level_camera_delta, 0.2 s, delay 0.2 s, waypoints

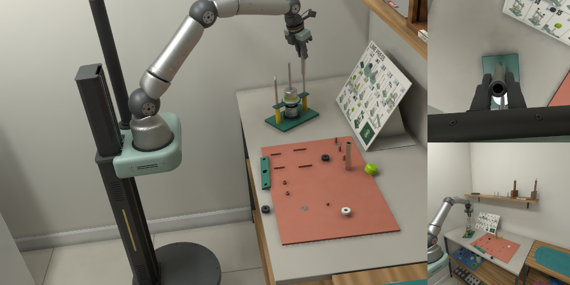R 260 811 1851, 20 97 14, 55 0 -84, 18. Base. Camera 1086, -7 54 84, 99 13 0

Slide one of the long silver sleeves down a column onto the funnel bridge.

R500577499500502499482 B500499500
